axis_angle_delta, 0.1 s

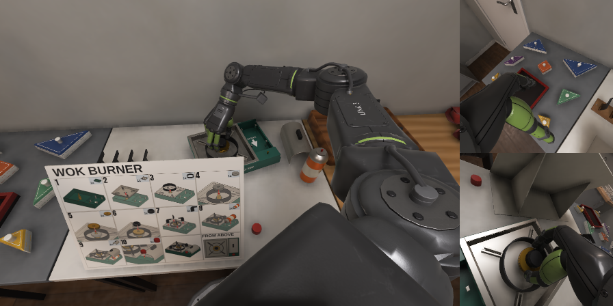R 487 -301 90, 1 0 -100, -31 95 0, 48, tips 15 15 125, 24 78 125, 6 78 125, -10 40 66, -22 39 59. L 615 331 321, -4 -41 -91, -84 -48 25, 96, tips 15 12 123, 21 -106 124, 4 -106 125, -13 -107 122, -28 -104 102. Base. Head -36 51. Camera 87 -44 614, 51 -37 -78, -59 -81 0

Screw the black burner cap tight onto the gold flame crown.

right position: 0.0 -0.1 0.0; rotation: -0.66 0.10 -0.74 0.3; gripper: 4.0; thumb: 0.0 0.5 0.0; index: 0.0 -0.5 0.0; middle: 0.0 -0.4 0.1; ring: 0.0 0.0 0.0; little: 0.1 0.0 0.0
left position: -0.1 -0.1 0.0; thumb: 0.0 0.0 0.0
base: 0.0 0.0 0.0
